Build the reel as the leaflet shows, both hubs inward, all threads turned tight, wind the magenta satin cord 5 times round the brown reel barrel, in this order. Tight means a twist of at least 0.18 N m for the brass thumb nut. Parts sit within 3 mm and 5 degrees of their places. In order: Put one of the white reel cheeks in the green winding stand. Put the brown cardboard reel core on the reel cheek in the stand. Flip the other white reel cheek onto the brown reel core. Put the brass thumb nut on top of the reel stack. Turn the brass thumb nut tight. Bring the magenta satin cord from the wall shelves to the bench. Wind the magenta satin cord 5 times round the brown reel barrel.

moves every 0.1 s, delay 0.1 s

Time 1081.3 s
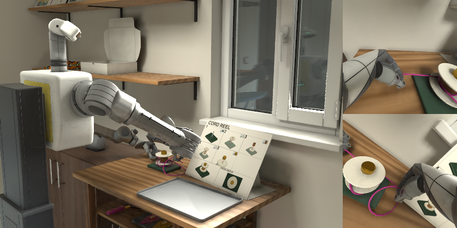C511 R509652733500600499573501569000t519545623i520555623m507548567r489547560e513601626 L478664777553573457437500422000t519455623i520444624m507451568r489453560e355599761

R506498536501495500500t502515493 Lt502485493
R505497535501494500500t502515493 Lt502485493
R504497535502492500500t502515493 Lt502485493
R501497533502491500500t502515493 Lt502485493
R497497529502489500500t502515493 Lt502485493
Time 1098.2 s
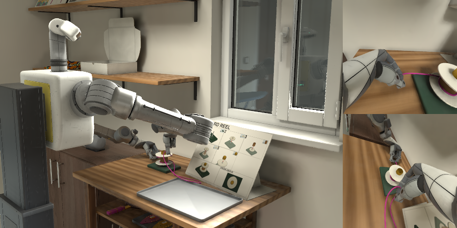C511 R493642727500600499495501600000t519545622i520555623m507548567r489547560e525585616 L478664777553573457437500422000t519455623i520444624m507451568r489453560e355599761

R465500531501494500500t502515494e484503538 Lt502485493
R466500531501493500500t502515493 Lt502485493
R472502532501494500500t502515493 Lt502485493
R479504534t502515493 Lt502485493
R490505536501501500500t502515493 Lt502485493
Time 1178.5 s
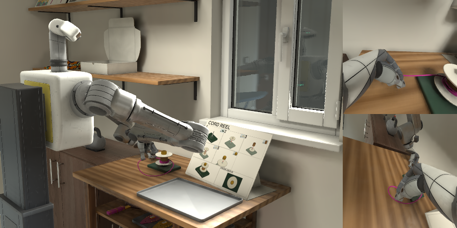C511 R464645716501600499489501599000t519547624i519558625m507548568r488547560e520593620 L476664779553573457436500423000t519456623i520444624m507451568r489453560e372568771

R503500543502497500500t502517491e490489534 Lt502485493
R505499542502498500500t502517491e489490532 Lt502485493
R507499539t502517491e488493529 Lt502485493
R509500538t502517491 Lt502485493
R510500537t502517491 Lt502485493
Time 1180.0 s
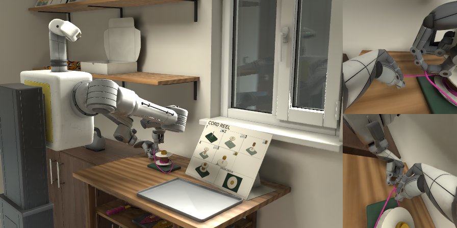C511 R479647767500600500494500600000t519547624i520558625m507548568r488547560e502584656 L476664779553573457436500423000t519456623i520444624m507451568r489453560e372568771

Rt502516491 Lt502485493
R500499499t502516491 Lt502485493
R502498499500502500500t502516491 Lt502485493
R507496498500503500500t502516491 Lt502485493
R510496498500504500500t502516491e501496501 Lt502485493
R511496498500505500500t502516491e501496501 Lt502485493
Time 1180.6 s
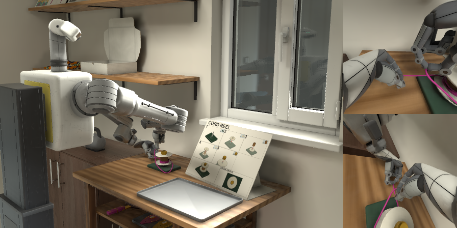C511 R480647767500600500497500600000t519547624i520558625m507548568r488547560e502583656 L476664779553573457436500423000t519456623i520444624m507451568r489453560e372568771

R511495498500505500500t502516491 Lt502485493
R511495498500505500500t502516491 Lt502485493
R511496498500505499500t502516491 Lt502485493
R511497497500505499500t502516491 Lt502485493
R512497496501505500500t502516491 Lt502485493
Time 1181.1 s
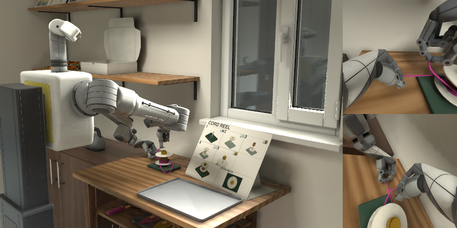C511 R487645767500600499506501600000t519547624i520558625m507548568r488547560e504582656 L476664779553573457436500423000t519456623i520444624m507451568r489453560e372568772

R514497495501507500500t502516491 Lt502485493
R515498494500509500500t502516491 Lt502485493
R516498493500511500500t502516491 Lt502485493
R516498493500510500500t502516491 Lt502485493
R514499493500508500500t502516491 Lt502485493
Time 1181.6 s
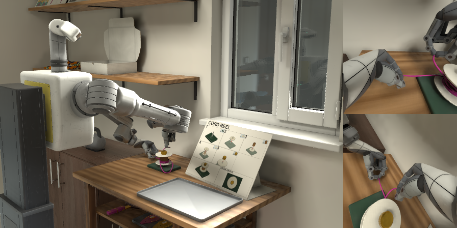C511 R494644766500600500521500598000t519547624i520558625m507548568r488547560e506583653 L476664779553573457436500423000t519456623i520444624m507451568r489453560e372568772

R509500495500506500500t502516491 Lt502485493
R504499497t502516491 Lt502485493
Rt502516491 Lt502485493
R499498499500500499500t502516491 Lt502485493
Rt502516491 Lt502485493
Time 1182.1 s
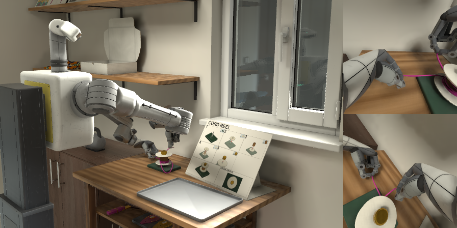C511 R499644764499600500529500596000t519547624i520558625m507548568r488547560e506584652 L476664779553573457436500423000t519456623i520444624m507451568r489453560e372568772

Rt502516491 Lt502485493
R500499498t502516491 Lt502485493
Rt502516491 Lt502485493
R501499497t502516491 Lt502485493
R501499497t502516491 Lt502485493
Rt502516491 Lt502485493
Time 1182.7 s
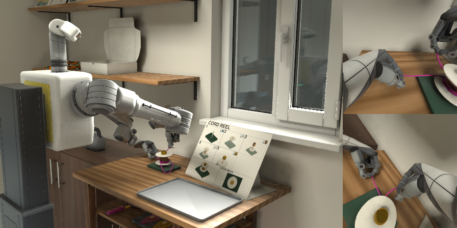C511 R499644764500600500529500596000t519547624i520558625m507548568r488547560e506584651 L476664779553573457436500423000t519456623i520444624m507451568r489453560e372568772

Rt502516491 Lt502485493
Rt502516491 Lt502485493
R500499498t502516491 Lt502485493
R503499495500502500500t502516491 Lt502485493
R506499492500505500500t502516491 Lt502485493
R508500490500507500500t502516491 Lt502485493
R509500489500508500500t502516491 Lt502485493
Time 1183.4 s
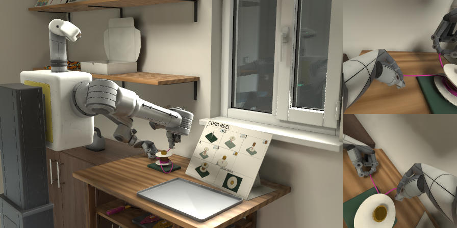C511 R501644762500600500535500594000t519547624i520559625m507548568r488547560e507585649 L476664779553573457436500423000t519456623i520444624m507451568r489453560e372568772

R509501489500508500500t502516491e502501496 Lt502485493
R509501490500507500500t502516491 Lt502485493
R507500491500507500500t502516491 Lt502485493
R506500492500506500500t502516491 Lt502485493
R504499494500504500500t502516491 Lt502485493
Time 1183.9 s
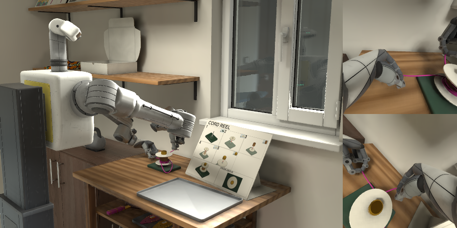C511 R505645757500600500547500588000t519547624i520559625m507548568r488547560e509586647 L476664779553573457436500423000t519456623i520444624m507451568r489453560e372568771

Rt502516491 Lt502485493
R501499498t502516491 Lt502485493
Rt502516491 Lt502485493
Rt502516491 Lt502485493
R502499497t502516491 Lt502485493
R504500496500502500500t502516491 Lt502485493
R505501496t502516491 Lt502485493
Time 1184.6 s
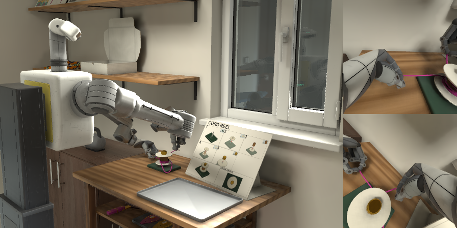C511 R507645756500600500549500587000t519547624i520559625m507548568r488547560e510587646 L476664779553573457436500423000t519456623i520444624m507451568r489453560e372568771

R506501496500502500500t502516491 Lt502485493
R506501495501503500500t502516491 Lt502485493
R505501495t502516491 Lt502485493
R503500497500501500500t502517491 Lt502485493
Rt502517491 Lt502485493
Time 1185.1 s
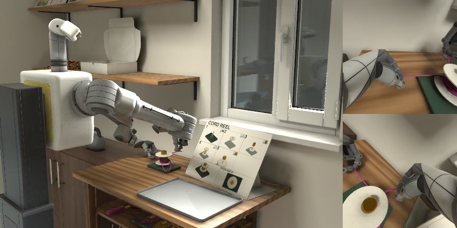C511 R509646755500600500553500585000t519547624i520558625m507548568r488547560e510588644 L476664779553573457436500423000t519456623i520444624m507451568r489453560e372568771

R500499499t502516491 Lt502485493
Rt502516491 Lt502485493
Rt502517491 Lt502485493
R501498494500501500500t502517491 Lt502485493
R501498491500502500500t502516491 Lt502485493
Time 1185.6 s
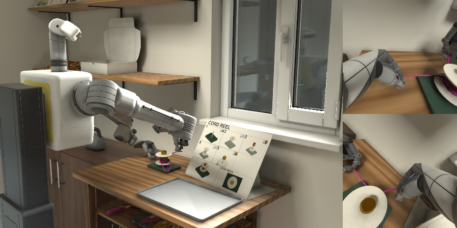C511 R510646755500600500553500585000t519547624i520559625m507548568r488547560e510588644 L476664779553573457436500423000t519456623i520444624m507451568r489453560e372568771

R501499489500502500500t502516491 Lt502485493
R502499489500502500500t502516491 Lt502485493
R502499489500502500500t502516491 Lt502485493
R501499489500503500500t502517491 Lt502485493
R500499488500503500500t502517491 Lt502485493
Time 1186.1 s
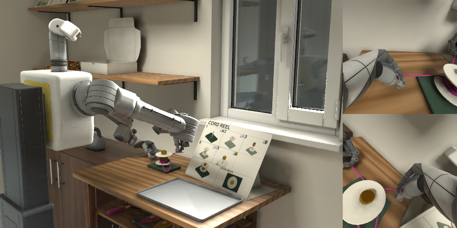C511 R511646750500600500556500583000t519547624i520558625m507548568r488547560e512589640 L476664779553573457436500423000t519456623i520444624m507451568r489453560e372568771

R500498487500503500500t502516491 Lt502485493
R501499486500503500500t502516491 Lt502485493
R500499486500503500500t502516491e504500493 Lt502485493
R499499486500503500500t502516491 Lt502485493
R500499487500503500500t502516491 Lt502485493
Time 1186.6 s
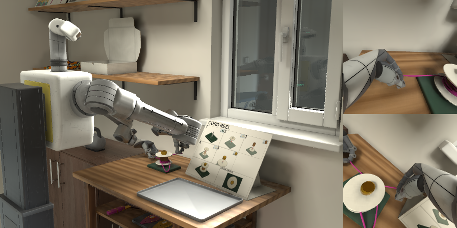C511 R511646743500600500562500579000t519547624i520559625m507548568r488547560e515590634 L476664779553573457436500423000t519456623i520444624m507451568r489453560e372568771

R500499491t502516491 Lt502485493
R500499495t502516491 Lt502485493
Rt502516491 Lt502485493
Rt502516491 Lt502485493
Rt502516491 Lt502485493
R500499497t502516491 Lt502485493
R500499495t502516491 Lt502485493
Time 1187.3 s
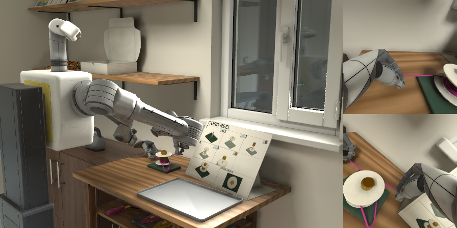C511 R510646741500600500563500578000t519547624i520559625m507548568r488547560e515591633 L476664779553573457436500423000t519456623i520444624m507451568r489453560e372568771

R500499494t502516491 Lt502485493
R501499494t502516491 Lt502485493
R500499494t502516491 Lt502485493
R500499494t502516491 Lt502485493
Rt502516491 Lt502485493
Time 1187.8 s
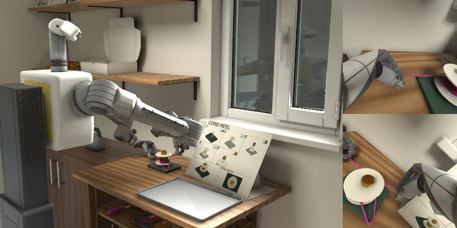C511 R510646738500600500563500578000t519547624i520559625m507548568r488547560e516592631 L476664779553573457436500423000t519456623i520444624m507451568r489453560e372568771

Rt502516491 Lt502485493
Rt502516491 Lt502485493
Rt502516491 Lt502485493
R500499498t502516491 Lt502485493
R500499497500501500500t502516491 Lt502485493
R501500496t502516491 Lt502485493
R501500496t502516491 Lt502485493
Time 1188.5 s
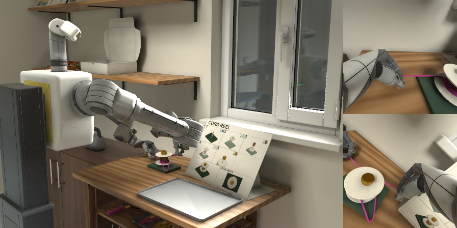C511 R510647738500600500563500577000t519547624i520559625m507548568r488547560e516592630 L476664779553573457436500423000t519456623i520444624m507451568r489453560e372568771

R501500495500501500500t502516491 Lt502485493
R501500495t502516491 Lt502485493
R501500496t502516491 Lt502485493
R499500497t502516491 Lt502485493
R499499498t502516491 Lt502485493
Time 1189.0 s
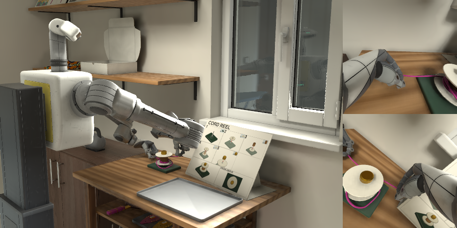C511 R511648736500600500564500577000t519547624i520559625m507548568r488547560e516592629 L477664779553573457436500423000t519456623i520444624m507451568r489453560e372568771

Rt502516491 Lt502485493
Rt502516491 Lt502485493
Rt502516491 Lt502485493
Rt502516491 Lt502485493
R499499496t502516491 Lt502485493
R498500490500501500500t502516491 Lt502485493
R497500485t502516491 Lt502485493
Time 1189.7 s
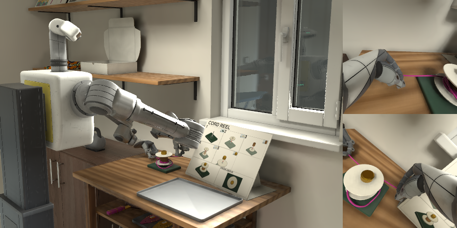C511 R510648735500600500565500576000t519547624i520559625m507548568r488547560e517593628 L476664779553573457436500423000t519456623i520444624m507451568r489453560e372568771

R496500483500501500500t502516491 Lt502485493
R497500484500501500500t502516491 Lt502485493
R498500484500501500500t502516491e504500490 Lt502485493
R499500484t502516491e505499489 Lt502485493
R500500484t502516491e504500489 Lt502485493
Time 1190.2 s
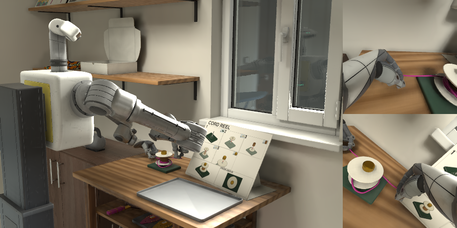C511 R509648726500600500566500575000t519547624i520559625m507548568r488547560e519594621 L476664779553573457436500423000t519456623i520444624m507451568r489453560e372568771

R501500487t502516491 Lt502485493
Rt502516491 Lt502485493
Rt502516491 Lt502485493
Rt502516491 Lt502485493
Rt502516492 Lt502485493
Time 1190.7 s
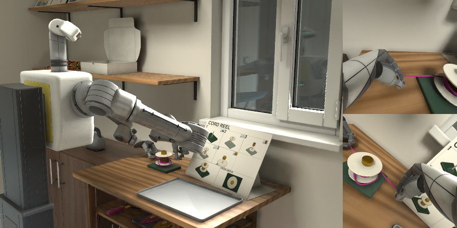C511 R509648723500600500566500575000t519547624i520559625m507548568r488547560e520594618 L476664779553573457436500423000t519456623i520444624m507451568r489453560e372568771

Rt502516492 Lt502485493
R500499498t502516491 Lt502485493
R502500495t502516491 Lt502485493
R504500492t502516491 Lt502485493
R505500491t502516491 Lt502485493
R505500491t502516491 Lt502485493
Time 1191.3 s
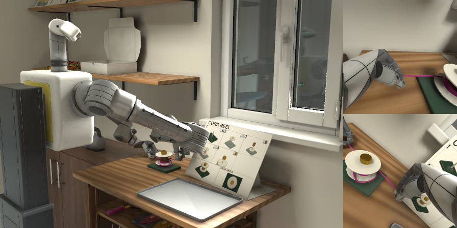C511 R511649721500600500566500575000t519547624i520559625m507548568r488547560e521594616 L476664779553573457436500423000t519456623i520444624m507451568r489453560e372568771

R504500491t502516491 Lt502485493
R504500491t502516491 Lt502485493
R503500494t502516491 Lt502485493
Rt502516491 Lt502485493
Rt502516491 Lt502485493
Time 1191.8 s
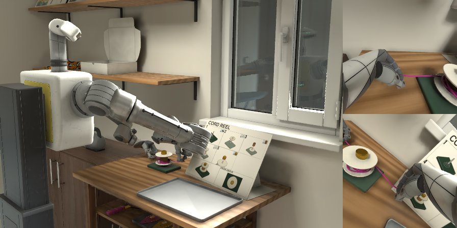C511 R513649718500600500566500575000t519547624i520559625m507548568r488547560e522594613 L476664779553573457436500423000t519456623i520444624m507451568r489453560e372568771

Rt502516491 Lt502485493
Rt502516491 Lt502485493
Rt502516491 Lt502485493
Rt502516491 Lt502485493
R499499499t502516491 Lt502485493
Rt502516491 Lt502485493
Rt502516491 Lt502485493
Rt502516491 Lt502485493
Rt502516491 Lt502485493
R498499499t502516491 Lt502485493
R495499497t502516491 Lt502485493
R492499496t502516491 Lt502485493
R491499495t502516491 Lt502485493
